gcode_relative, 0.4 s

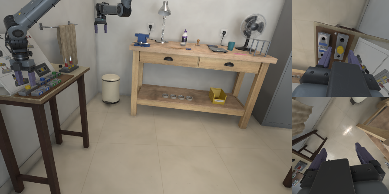R 503 -282 1008, 0 0 -100, 0 -100 0, 94. L -32 534 838, 0 0 -100, 77 64 0, 54. Base. Camera -1058 768 1210, 60 -68 -42, -73 -68 7

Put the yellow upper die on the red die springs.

T2 G91 G1 X0.2 Y0.4 Z-27.0 A0.5 B0.1 C-0.5 S53.9
